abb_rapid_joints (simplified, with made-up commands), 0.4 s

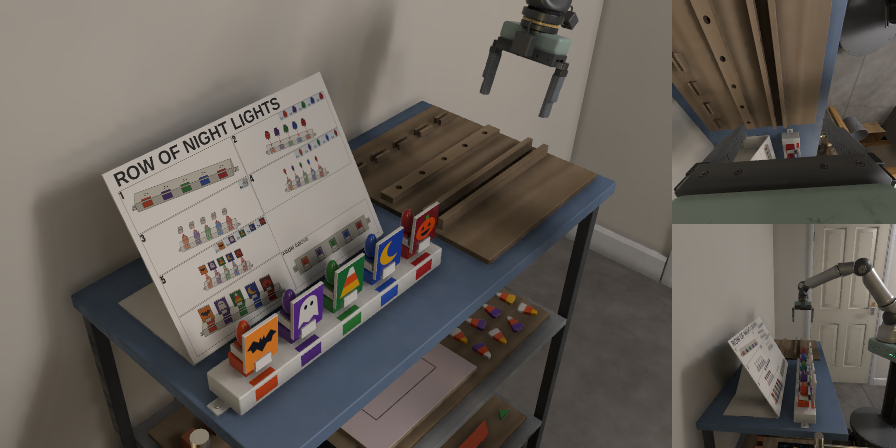R joints 7 36 -35 84 41 75 64, 565 -224 1060, 15 30 -94, -90 44 0, 110. Torso joints 538. Base. Camera 493 1015 1703, 24 -76 -61, -95 -30 0
MoveAbsJ [7.3,35.5,-35.2,84.3,40.7,74.6,63.6], v10, fine, tool0;
g_MoveTo 109.9;
Set_torso [537.6];
Set_base [0.0,0.0,0.0];

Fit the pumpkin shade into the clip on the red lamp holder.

Stop;
